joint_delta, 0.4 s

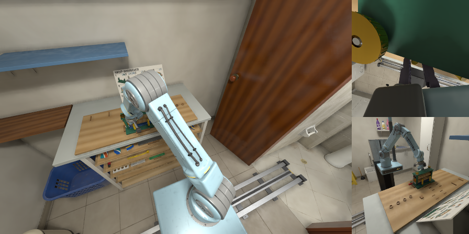R joints -27 40 -5 100 8 24 -25, 599 251 947, 29 17 -94, 51 -86 0, 21. Torso joints 555. Base. Camera 16 156 1545, 65 -25 -72, -35 -94 0

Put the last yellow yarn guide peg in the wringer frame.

R470449456475487594473500 B500500500
